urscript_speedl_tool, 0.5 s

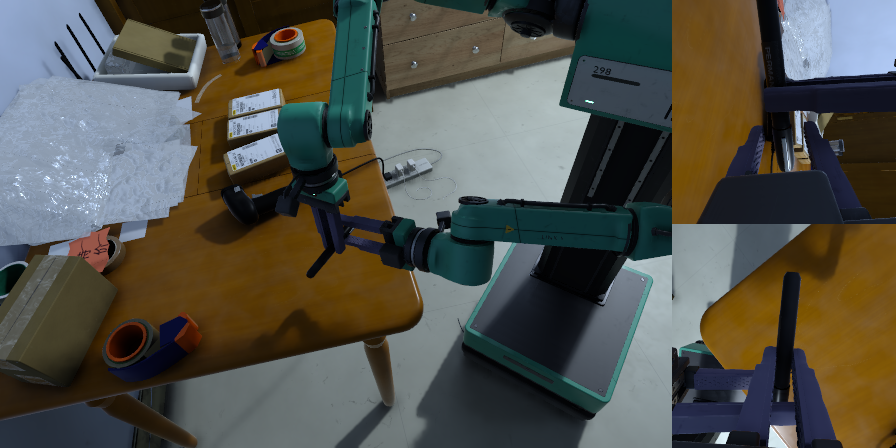R -105 601 440, 1 99 -16, -84 9 53, 14. L -85 609 473, -82 24 52, -13 -96 23, 38. Camera 729, -13 77 62, 99 17 0

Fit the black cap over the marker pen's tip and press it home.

speedl(in_tool([-0.001, 0.004, 0.002, 0.00, 0.00, 0.04]), a=5) # right
rq_move(255) # right
speedl(in_tool([0.000, 0.003, -0.102, 0.00, 0.00, 0.00]), a=5) # left
rq_move(134) # left
